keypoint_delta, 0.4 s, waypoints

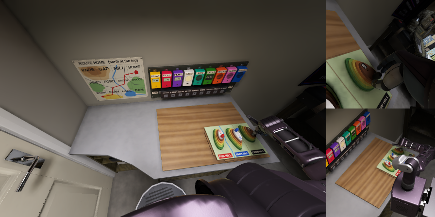R 544 583 304, 0 100 0, 89 0 45, 27, tips 13 20 104, 17 59 106, 3 59 105, -11 60 102, -24 61 92. Base. Head -17 50. Camera 679, 0 77 64, 100 0 0

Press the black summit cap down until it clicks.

R500502500504500502496500498t500503500i500497500m500497500r500497500l500498500 B500499500 E501500
